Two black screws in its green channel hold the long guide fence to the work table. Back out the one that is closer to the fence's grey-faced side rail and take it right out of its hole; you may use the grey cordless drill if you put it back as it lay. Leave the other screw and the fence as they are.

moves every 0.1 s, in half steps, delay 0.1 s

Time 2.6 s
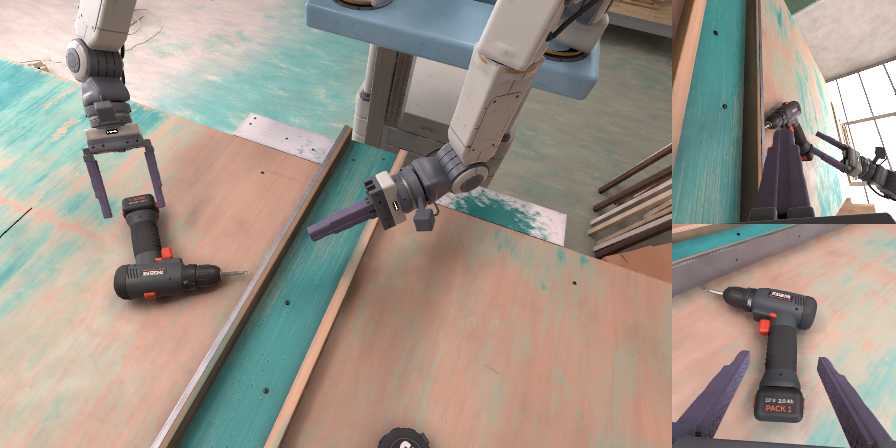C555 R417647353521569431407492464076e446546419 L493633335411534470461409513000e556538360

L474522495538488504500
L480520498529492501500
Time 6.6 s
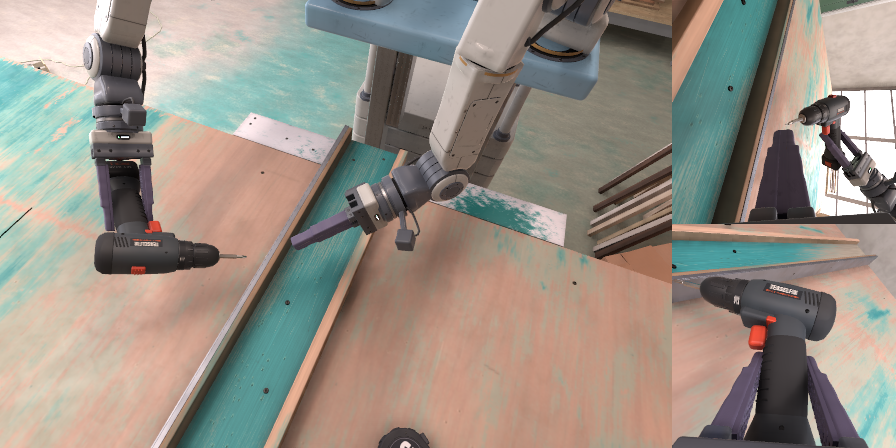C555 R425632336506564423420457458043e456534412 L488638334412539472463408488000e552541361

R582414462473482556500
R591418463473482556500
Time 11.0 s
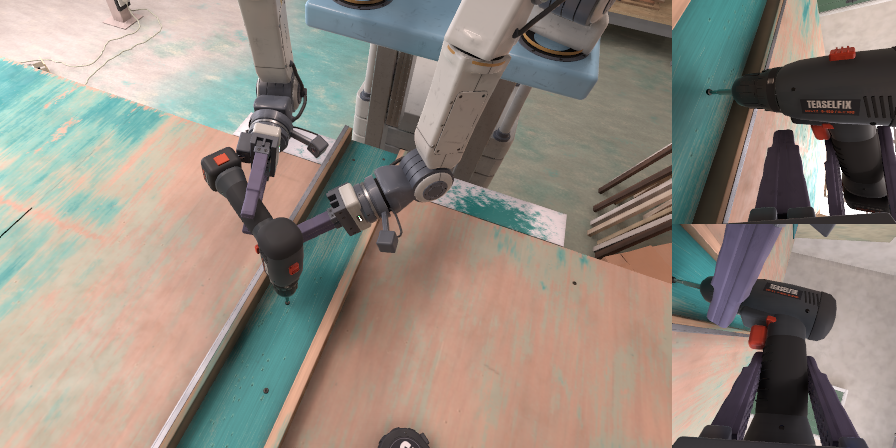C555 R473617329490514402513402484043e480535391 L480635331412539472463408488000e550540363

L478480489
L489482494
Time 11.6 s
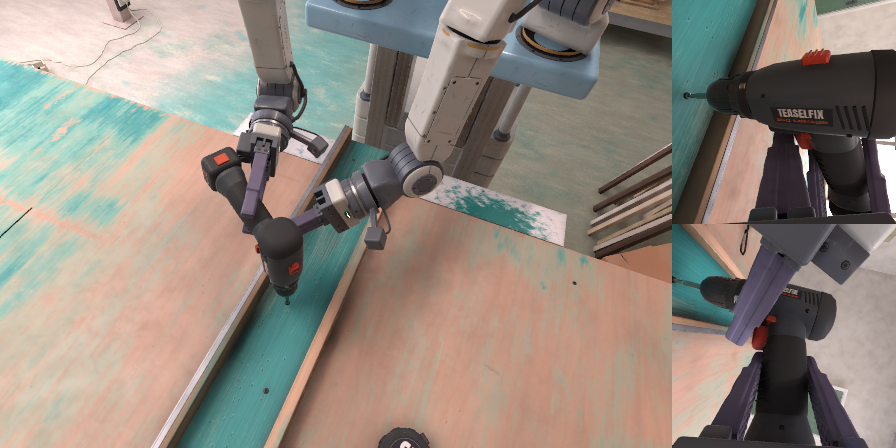C555 R473617329489514402512402484043e479535391 L476631330413539471463408487000e549537366

R509518496 L499488498
R509516496 L499488498
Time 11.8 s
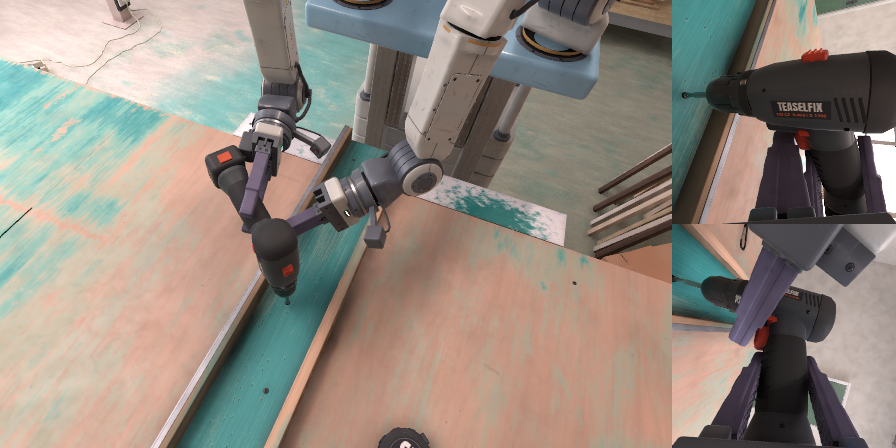C555 R473617329485515402511402483043e481535390 L476631330413539471463408487000e549537366

R509516496 L499488498
R509514496 L500488500
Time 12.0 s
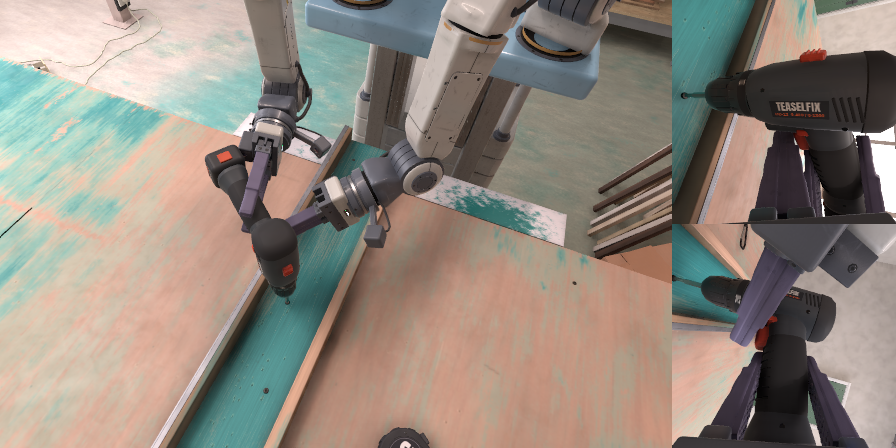C555 R473617329485515402511402483043e481534390 L476630330413539471463408487000e549536366

R509512496 L499488498
R509512496 L500490500
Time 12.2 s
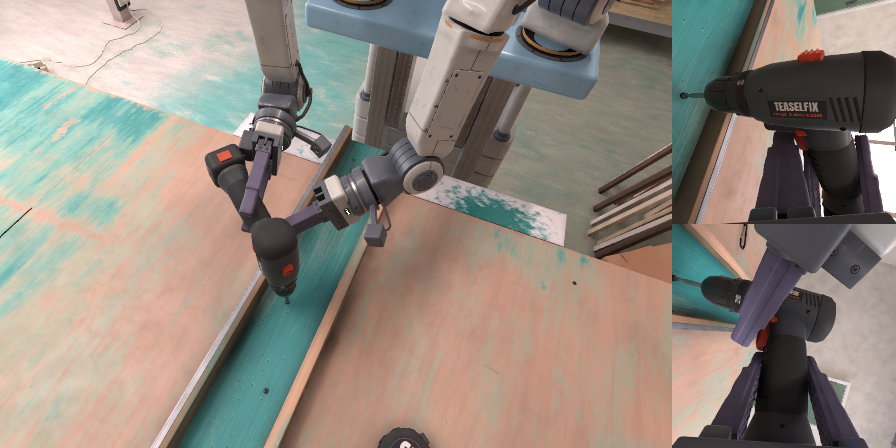C555 R473617329485515402512402484043e482534390 L476629330413539471463408487000e550536366

R510512498 L500488500
R510510498 L500488500
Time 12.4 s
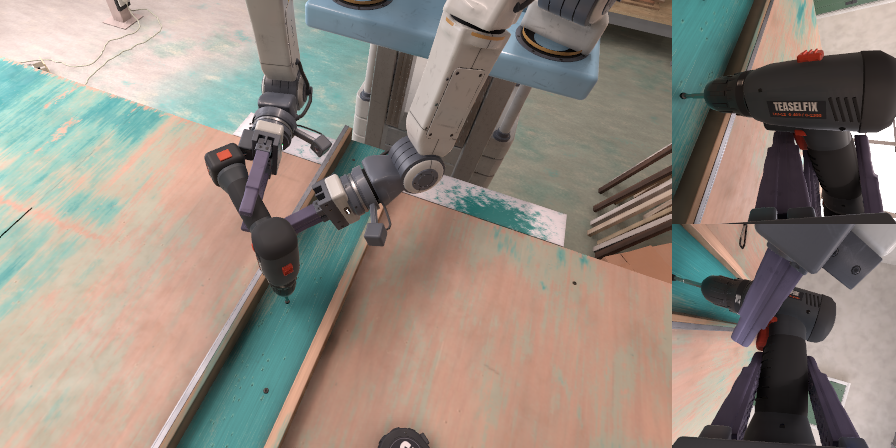C555 R473616329485515402512402483043e482533390 L476629330413539471463408487000e550535367

R510510498 L500488500
R509510496 L498488501
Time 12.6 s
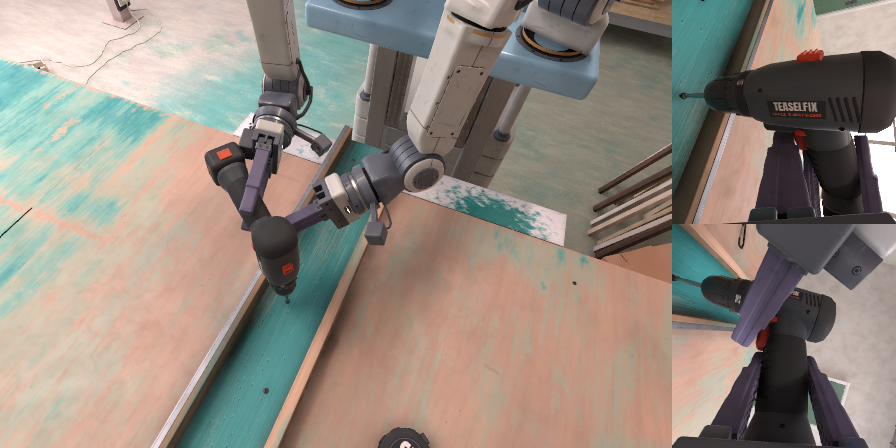C555 R473616329485515402512402483043e482533391 L476628330413540471463408487000e550535367

R509510496 L498488501
R509510496 L500488500
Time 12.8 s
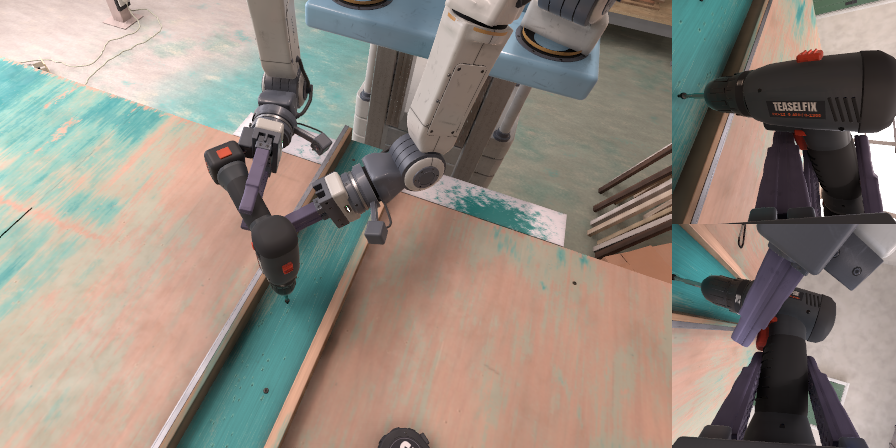C555 R473615329485515402512402483043e482532391 L476628330413540471463408487000e550534367

R508510499 L498488501
R508510499 L498488501
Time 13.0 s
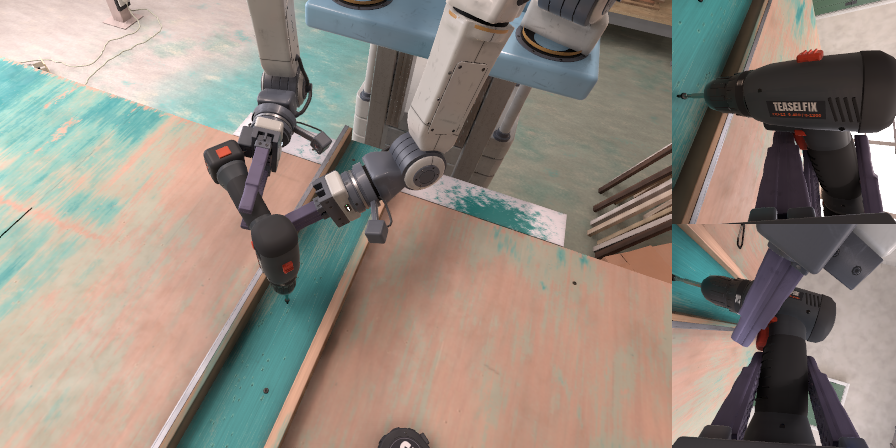C555 R473614329485515402512402483043e482532391 L476627330413540471463408487000e550534367

R508510499 L498488501
R510510498 L500488500
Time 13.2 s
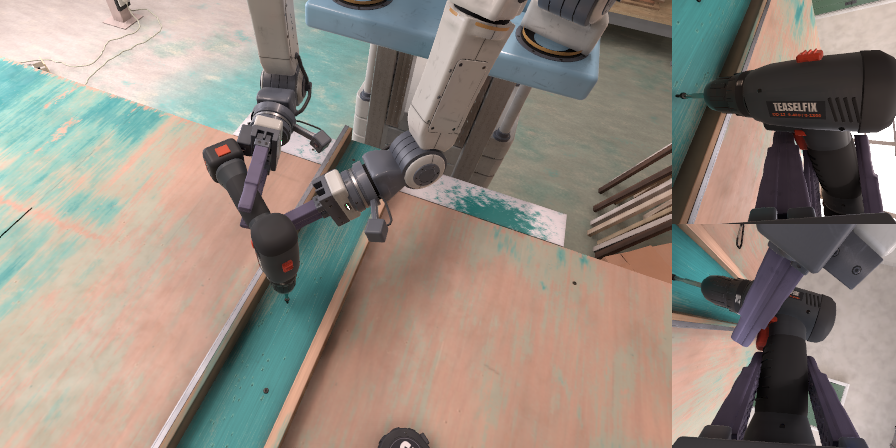C555 R473614329485515402513402483043e482531392 L476627330413540471463408487000e550533367

R510508498 L500488500
R510508498 L500488500
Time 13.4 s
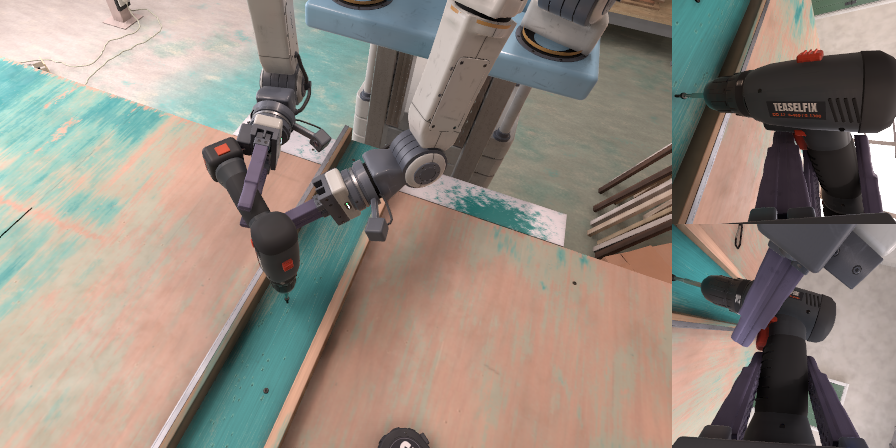C555 R473613329486515402512402483043e482531392 L476626330413540471463408487000e551533368

R510508498 L500488500
R510508498
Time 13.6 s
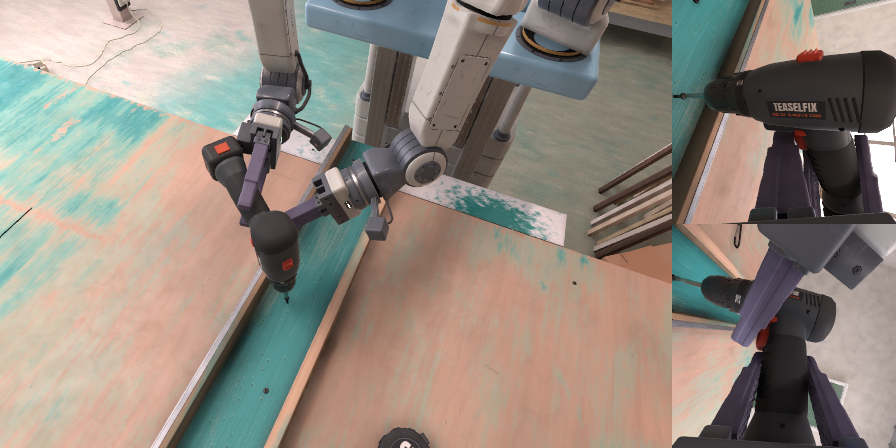C555 R473612329486515402512402483043e482530392 L476625330413539471463408487000e551532368

R510508498 L498490501
R510508498 L498490501
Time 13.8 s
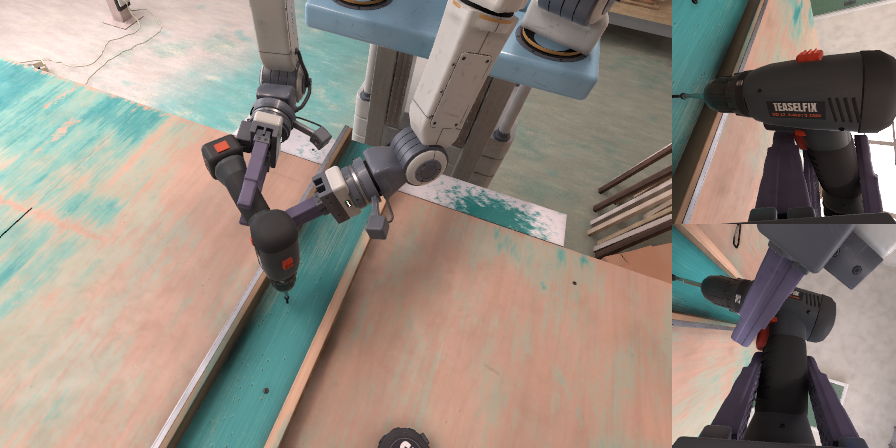C555 R473612329486515402512402483043e483529393 L476625330413539471463408487000e551532368

R510508498 L498490501
R510508498 L498490501
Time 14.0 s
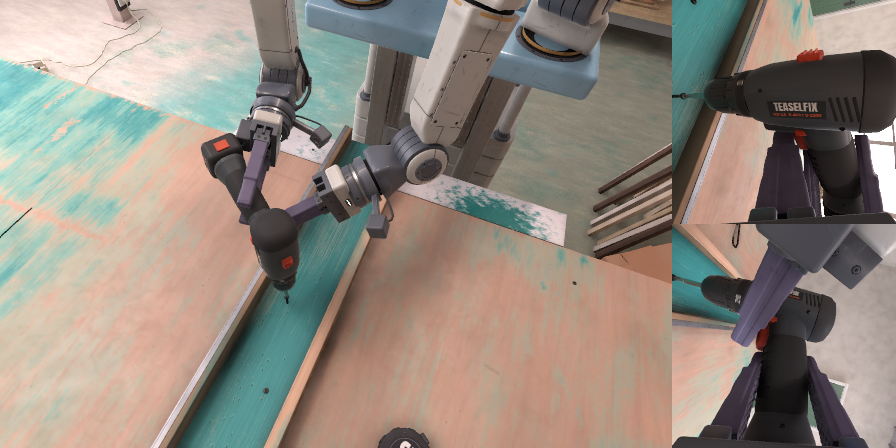C555 R473611329486515402513402483043e483528393 L476624330413539471463408487000e551531368

R510508498 L498490501
R510510498 L498490501
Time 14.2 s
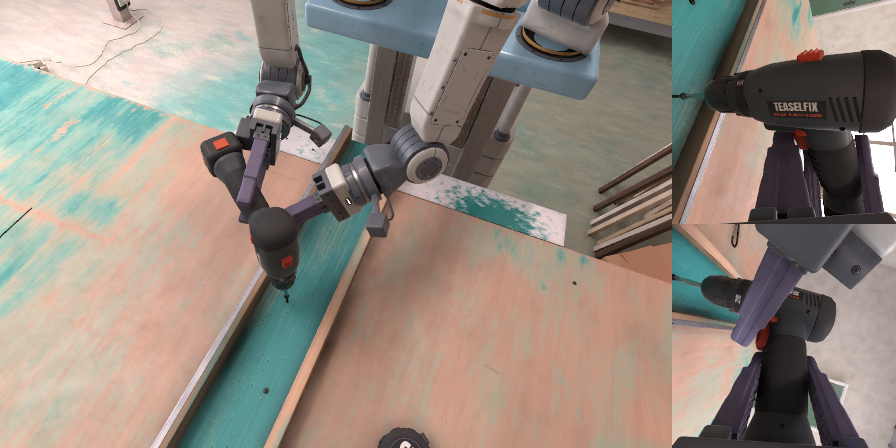C555 R473610329486515402513402483043e483528393 L476623330413539471463408487000e551531368

L498490501
L498490501
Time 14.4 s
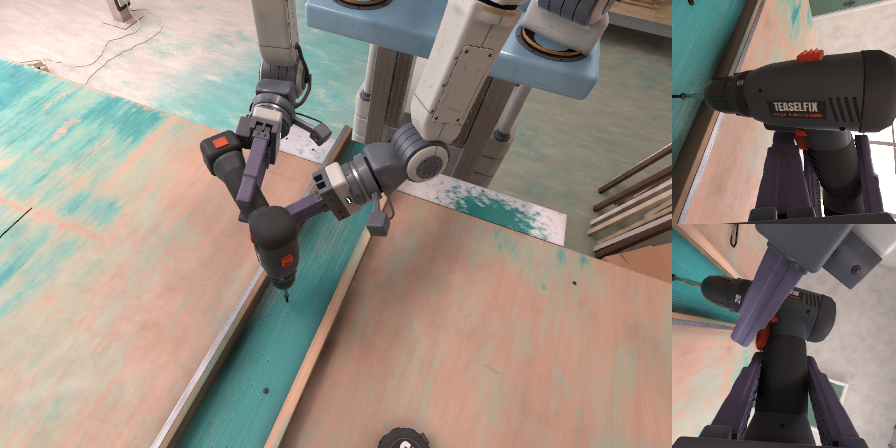C555 R473610329486515402513402483043e483527394 L476623330413539471463408487000e552530369

hold
R507516501506496500500 L496496502
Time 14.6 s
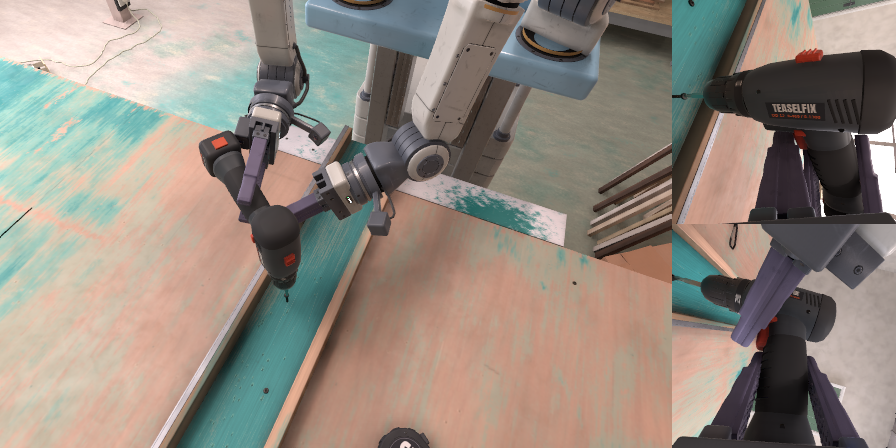C555 R473610328488514402514402484043e483527394 L476622329413540471463408487000e552530369

R507514501 L498508501
R507510501506498498500 L499520503
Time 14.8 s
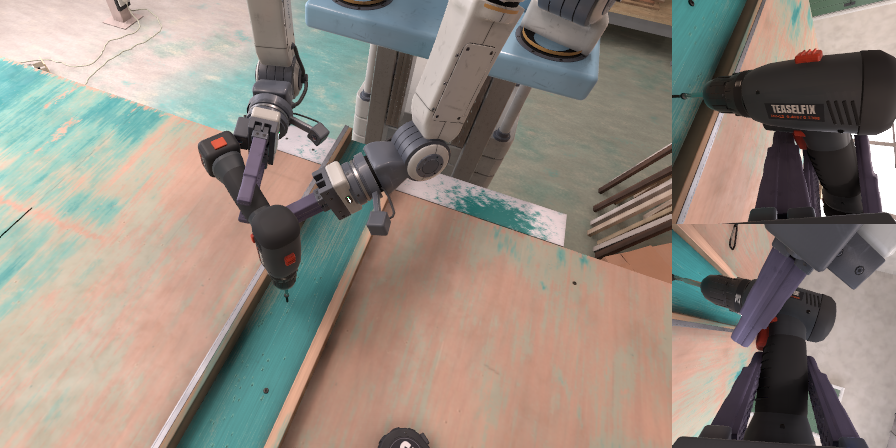C555 R473610329488514402514402485043e482527394 L476622329413540471463408487000e552530369

R509504501 L509528505
R509502501504496498500 L518526508
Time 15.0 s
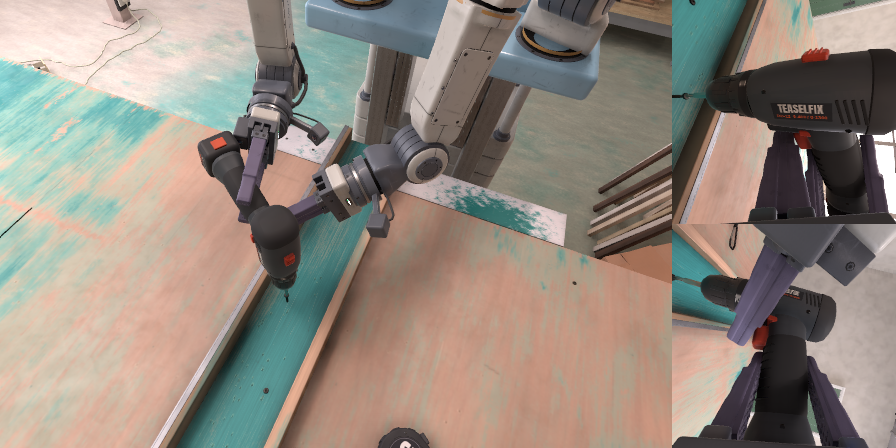C555 R473610328488514402514402484043e482527394 L476624329413539471463408487000e551531368

R509500501 L521520509
hold
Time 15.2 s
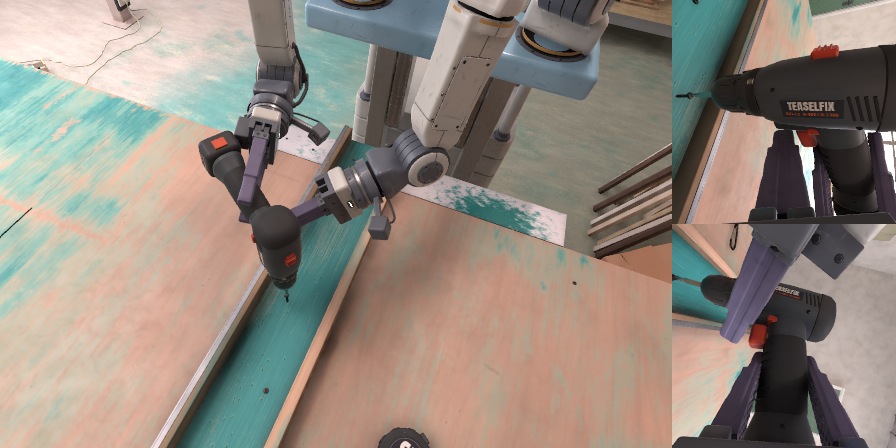C555 R473609328488514402515402484043e482527394 L478626330412539471463408488000e551532368

R505502502
L503504501
